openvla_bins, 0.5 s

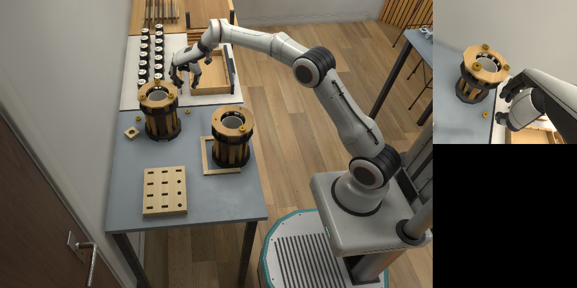R -127 -259 1436, 0 63 77, -98 -16 13, 38, tips 21 36 177, 34 96 178, 9 96 178, -14 57 94, -30 55 84. Base. Camera 1950, 0 -64 -77

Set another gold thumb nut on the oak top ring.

123 177 196 129 124 124 72 128 128 128 128 128 128 128 128 128 128 128 128 128 128 128 128 128 128
